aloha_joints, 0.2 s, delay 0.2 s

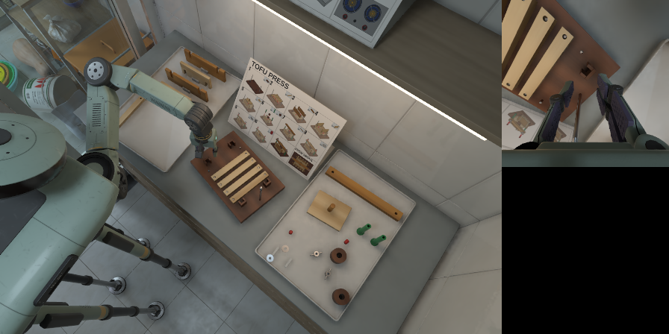R joints -38 108 77 129 68 88 67, 530 -182 92, 0 -1 -100, -35 94 -1, 40. Torso joints 615. Base. Camera 138 -581 1212, 34 19 -92, 49 -87 1
[-0.662, 1.883, 1.337, 2.248, 1.182, 1.542, 1.166, 0.34, 0.615, 0.000, 0.000, 0.000]

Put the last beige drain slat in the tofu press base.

[-0.866, 1.884, 1.303, 2.347, 1.158, 1.534, 0.814, 0.34, 0.615, 0.000, 0.000, 0.000]
